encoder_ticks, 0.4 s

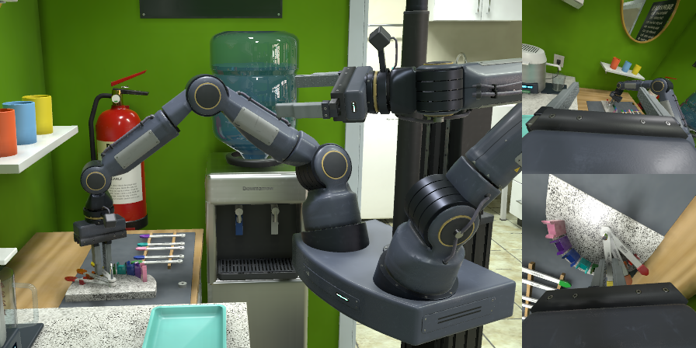R joints 4 53 -21 68 -4 55 67, 578 -351 54, 0 -1 -100, 99 16 0, 11. L joints -13 -31 -13 124 60 43 107, 356 160 500, 69 -72 -7, -67 -68 29, 110. Torso joints 502. Base. Camera 835 985 600, -44 -87 -24, -89 45 0
2089,2652,1808,2827,2005,2668,2812,11,1897,1691,1896,3463,2731,2533,3268,110,502,0,0,2048

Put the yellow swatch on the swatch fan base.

2095,2652,1813,2826,2010,2666,2806,26,1897,1691,1896,3463,2731,2533,3268,110,502,0,0,2048
